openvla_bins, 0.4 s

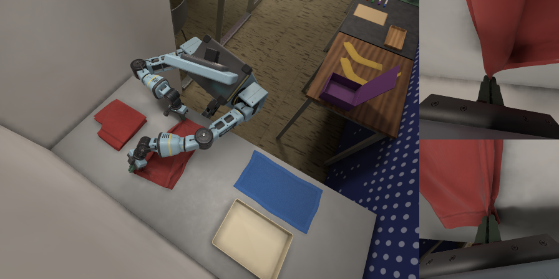R -176 -139 1256, 20 53 82, -84 -35 42, 3. L -449 175 1082, -54 70 47, 64 70 -31, 2. Base. Camera 1907, 4 -43 -90

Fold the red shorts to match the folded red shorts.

127 128 131 128 128 128 8 126 129 132 128 128 128 8 128 128 128
